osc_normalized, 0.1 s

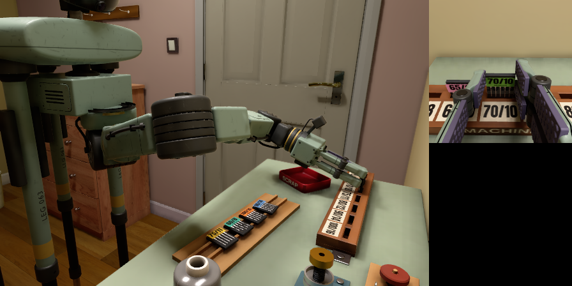R 808 143 970, 93 -16 -32, -17 -99 0, 35. Base. Camera 734 -570 1226, -35 89 -29, 93 37 1

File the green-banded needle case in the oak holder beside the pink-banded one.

[0.000, 0.000, -0.014, 0.000, 0.000, 0.000, 0.50, 0.000, 0.000, 0.000]
